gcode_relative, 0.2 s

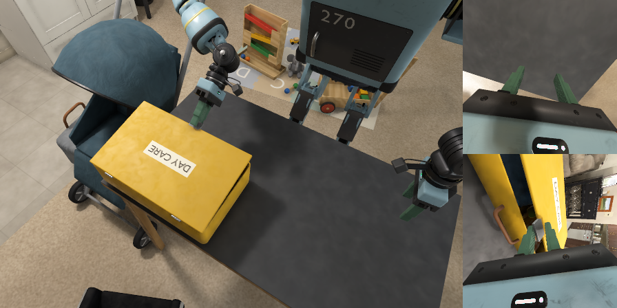R 457 -294 148, 83 0 -56, 56 0 83, 21. L 405 303 151, 9 0 -100, -99 -9 -9, 60. Base. Camera 888 90 806, -48 -30 -82, -52 85 0

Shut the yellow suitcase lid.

T1 G91 G1 X-1.4 Y0.2 Z-5.1 A-0.2 B-0.7 C0.0 S21.0
